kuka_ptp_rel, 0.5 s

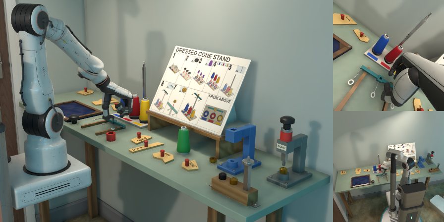R joints -26 -10 139 -49 27 54, 480 164 834, 0 -1 -100, 100 1 0, 15, tips 24 41 155, 24 92 156, 9 62 106, -14 57 94, -30 56 84. Torso joints 376. Base. Camera -618 -1506 1490, 61 74 -30, 77 -64 0

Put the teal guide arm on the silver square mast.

PTP_REL {A1 0.26, A2 1.51, A3 0.91, A4 -3.32, A5 -2.18, A6 4.59}
GRIP(15.6)
